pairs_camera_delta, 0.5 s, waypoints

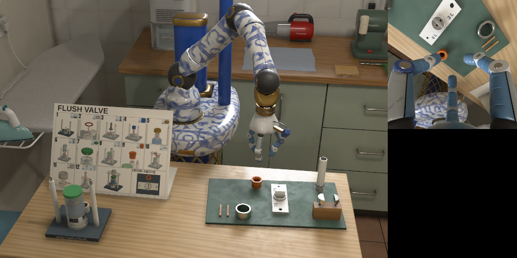R 219 77 1670, 1 87 50, -99 8 -12, 44, tips 0 -30 147, 26 15 146, -26 15 146. Base. Camera 1102, -1 -86 -51

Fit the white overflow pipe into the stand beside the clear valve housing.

position x=+124 y=-6 z=+25 rotation rx=-0.3 ry=-8.3 rz=-5.6 grip=-6 thumb thumb_x=+0 thumb_y=+4 thumb_z=-1 index index_x=-2 index_y=-2 index_z=-1 middle middle_x=+3 middle_y=-1 middle_z=+0 | base forward=+0 left=+0 turn_left=+0.0
